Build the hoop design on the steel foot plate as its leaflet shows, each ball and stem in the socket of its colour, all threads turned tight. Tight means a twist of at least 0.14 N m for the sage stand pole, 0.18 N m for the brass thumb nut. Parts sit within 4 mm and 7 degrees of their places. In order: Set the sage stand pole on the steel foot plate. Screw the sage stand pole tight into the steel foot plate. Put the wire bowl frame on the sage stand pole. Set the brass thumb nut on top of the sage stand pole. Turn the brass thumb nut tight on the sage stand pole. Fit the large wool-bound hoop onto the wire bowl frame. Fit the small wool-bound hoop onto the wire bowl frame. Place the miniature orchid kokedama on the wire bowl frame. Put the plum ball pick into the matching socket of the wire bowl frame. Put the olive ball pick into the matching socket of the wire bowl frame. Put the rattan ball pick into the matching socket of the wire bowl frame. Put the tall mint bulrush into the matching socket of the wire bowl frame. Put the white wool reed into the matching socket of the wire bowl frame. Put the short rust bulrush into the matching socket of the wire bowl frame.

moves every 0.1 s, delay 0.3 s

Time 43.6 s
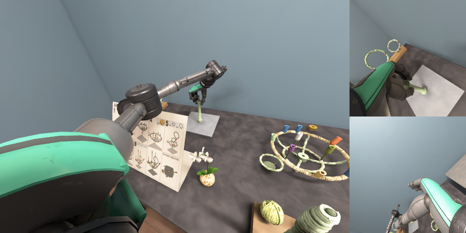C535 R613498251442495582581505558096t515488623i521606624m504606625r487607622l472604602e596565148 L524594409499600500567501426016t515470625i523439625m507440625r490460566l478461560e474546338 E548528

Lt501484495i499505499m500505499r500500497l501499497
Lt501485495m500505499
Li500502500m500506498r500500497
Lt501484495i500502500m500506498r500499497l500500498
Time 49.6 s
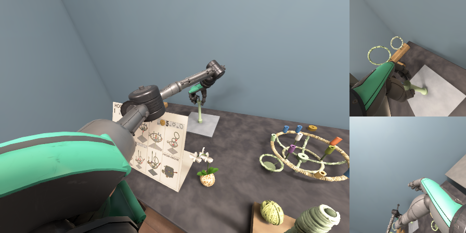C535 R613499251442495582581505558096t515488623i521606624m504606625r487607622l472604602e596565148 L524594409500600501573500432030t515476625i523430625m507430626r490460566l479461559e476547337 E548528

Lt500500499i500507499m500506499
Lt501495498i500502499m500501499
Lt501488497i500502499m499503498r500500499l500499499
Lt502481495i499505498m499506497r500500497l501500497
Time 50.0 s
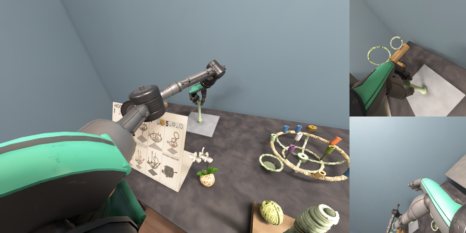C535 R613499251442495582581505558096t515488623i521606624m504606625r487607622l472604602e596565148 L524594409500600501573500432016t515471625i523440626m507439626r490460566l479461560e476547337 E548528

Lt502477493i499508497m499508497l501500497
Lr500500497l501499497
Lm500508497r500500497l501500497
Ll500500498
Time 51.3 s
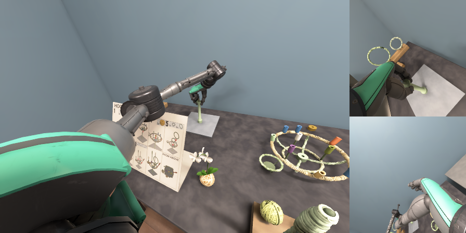C535 R613499251442495582581505558096t515488623i521606624m504606625r487607622l472604602e596565148 L524594409499600501569501428008t516467624i522446623m506442624r490460558l479460552e474547338 E548528

L497498500499554499500
L497498500500553499500t495483494m499508496r500498499e465495493
L496498500500551498500
L496498500500549498500
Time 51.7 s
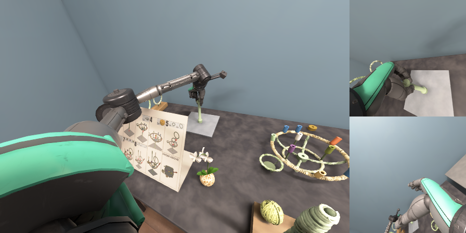C535 R613498251442495582581505558096t515488623i521606624m504606625r487607622l472604602e596565148 L525594408499600500504500400007t519466624i522446623m506442624r490458556l478459551e453547338 E548528

L496498501500547499500
L496498502500546499500
L496498502499547499500t494485494m500510495
L495498502499548499500
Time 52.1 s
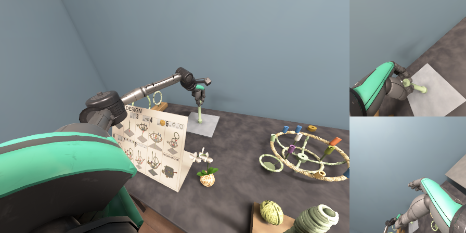C535 R613499251442495582581505558096t515488623i521606624m504606625r487607622l472604602e596566148 L524594407499600500435500424007t518465623i522445623m505441624r490457556l478459551e443546336 E548528

L497498502500536499500
L498498502500517499500t494486495i500504499
hold
hold
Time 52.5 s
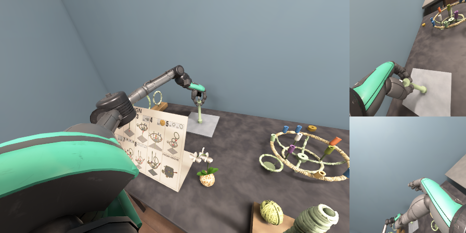C535 R613499251442495582581505558096t515488623i521606624m504606625r487607622l472604602e596566148 L524594407499600500402499482007t517464623i522444623m505440624r490457556l478459551e452549338 E548528

L499500500500500500500
hold
hold
hold
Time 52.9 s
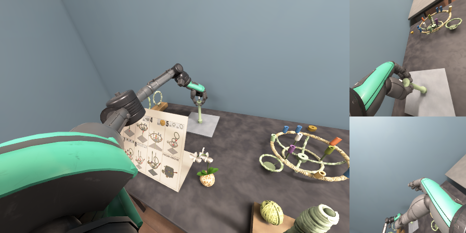C535 R613499251442495582581505558096t515488623i521606624m504606625r487607622l472604602e596566148 L524594407500600500400500497007t516464623i523445624m505440624r490457556l478459551e457549338 E548528

hold
L500500500500500500500
hold
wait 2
L500500500500500500500t496486495m500512494
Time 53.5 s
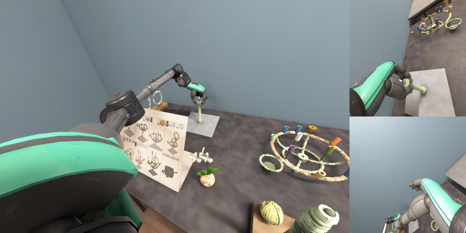C535 R613499251442495582581505558096t515488623i521606624m504606625r487607622l472604602e596566148 L524594406501600500400501497006t515464623i523446623m505440624r490457556l478459551e457549338 E548528

hold
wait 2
L499499502t497489496i500501499m500509496
L498498503499499501500t499496499i500501500m500503499
L498498503500498501500t500501500i500499500m500499500
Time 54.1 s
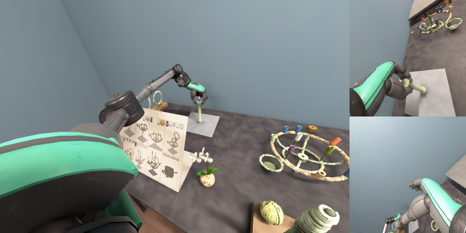C535 R613499251442495582581505558096t515488623i521606624m504606625r487607622l472604602e596566148 L524594406501600500400501497006t515464623i523446623m505440624r490457556l478459551e456549338 E548528

L498498502500495501500t499502500i500499500m500499500
L499498502500478501500t499502500i500498500m500499500
L500499502500461501500t499502500i500498500m500499500
L499499501500454500500t500506500i500494500m500495500r500501501l500501501
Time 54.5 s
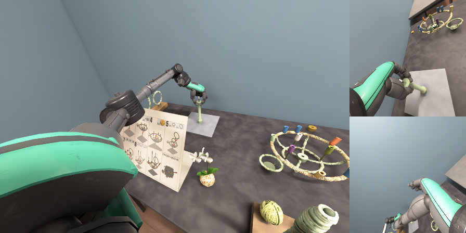C535 R613499251442495582581505558096t515488623i521606624m504606625r487607622l472604602e596566148 L523594407501600500400501495009t516466624i524444624m506438625r490457556l478459551e457549338 E548528

L500499500500453499500t500508500i500490500m500493500r500501502l501502503
L501499500500453500500i500489500r500502506l501502506
L502499500500453500500i499492501m501497501r500501504l500500504
L502499501500451500500i500498501r500501507l500500503
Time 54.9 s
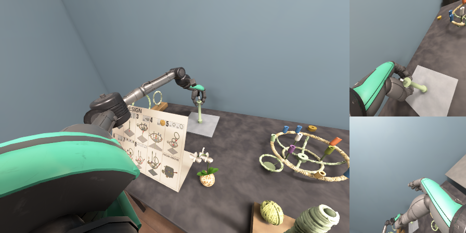C535 R613499251442495582581505558096t515488623i521606624m504606625r487607622l472604602e596566148 L523594407500600499417499444018t515470624i524438624m506435625r490457556l478459551e446548336 E548528

L501500501500447500500t500501501r500501505l500500502e524499506
L500500501500443501500r500502503
L500499501500441501500r500500502l500500502
L500499501500441502500r500500501
